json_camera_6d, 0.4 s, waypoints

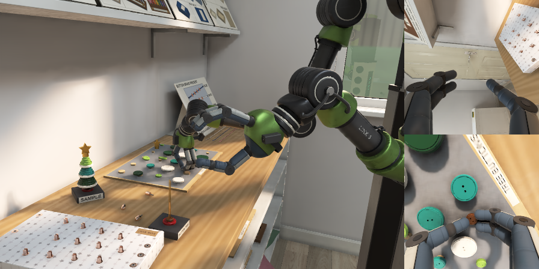R -70 127 1251, -4 96 27, 62 24 -75, 8, tips 0 -12 127, 12 13 130, -12 13 130. L 0 16 595, -96 16 -22, 9 95 29, 53, tips 0 35 145, 12 -35 146, -12 -35 146. Base. Camera 1265, 4 -96 -26
{"right": {"position": [-0.070, 0.127, 1.251], "rotation": [0.786, -0.135, 0.603, 0.617, 0.236, -0.751], "gripper": 0.008, "thumb": [0.000, -0.012, 0.127], "index": [0.012, 0.013, 0.130], "middle": [-0.012, 0.013, 0.130]}, "left": {"position": [0.000, 0.016, 0.595], "rotation": [-0.260, -0.263, 0.929, 0.090, 0.951, 0.295], "gripper": 0.053, "thumb": [0.000, 0.035, 0.145], "index": [0.012, -0.035, 0.146], "middle": [-0.012, -0.035, 0.146]}, "base": [0.000, 0.000, 0.000]}

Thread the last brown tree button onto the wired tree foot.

{"right": {"position": [-0.069, 0.128, 1.252], "rotation": [0.796, -0.129, 0.592, 0.604, 0.238, -0.760], "gripper": 0.000, "thumb": [0.000, -0.010, 0.127], "index": [0.012, 0.010, 0.129], "middle": [-0.012, 0.009, 0.129]}, "left": {"position": [0.000, 0.016, 0.595], "rotation": [-0.256, -0.266, 0.929, 0.099, 0.949, 0.299], "gripper": 0.053, "thumb": [0.000, 0.036, 0.145], "index": [0.012, -0.034, 0.146], "middle": [-0.012, -0.034, 0.146]}, "base": [-0.001, 0.000, 0.001]}
